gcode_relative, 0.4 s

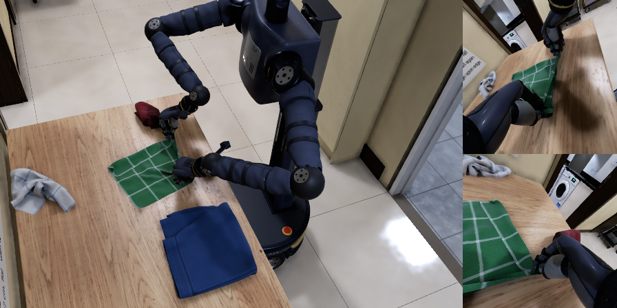R 414 -13 826, 10 14 -99, 81 -59 0, 0, tips 13 43 124, 21 49 125, 5 52 127, -13 47 122, -28 49 109. L 396 207 828, -1 -13 -99, -64 77 -9, 0, tips 14 -41 125, 21 -51 126, 5 -53 127, -13 -47 122, -27 -49 110. Base. Camera 628 1166 2046, -25 -62 -74, -95 31 6

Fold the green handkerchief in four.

T1 G91 G1 X-4.2 Y-0.6 Z-0.1
T1 M100 (thumb) -3.7 -40.5 16.0
T1 M100 (index) 2.5 31.9 9.3
T1 M100 (middle) -0.5 24.0 5.2
T1 M100 (ring) -1.0 18.8 1.6
T1 M100 (little) -2.2 19.3 1.6
T2 G91 G1 X-5.4 Y-0.9 Z-0.7
T2 M100 (thumb) -3.6 40.7 16.0
T2 M100 (index) 2.4 -30.9 9.8
T2 M100 (middle) -1.1 -24.9 6.1
T2 M100 (ring) -1.0 -18.4 1.4
T2 M100 (little) -2.3 -18.4 1.9
